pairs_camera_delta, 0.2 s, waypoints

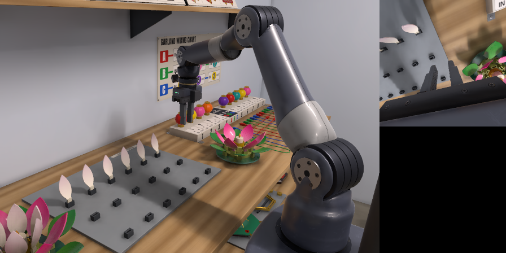R -12 -24 1134, -4 95 31, 62 -22 75, 26. Base. Camera 525, 4 -94 -34

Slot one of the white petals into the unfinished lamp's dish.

position x=-19 y=+0 z=+2 rotation rx=+0.2 ry=-16.6 rz=-5.5 | base forward=+0 left=+0 turn_left=+0.0
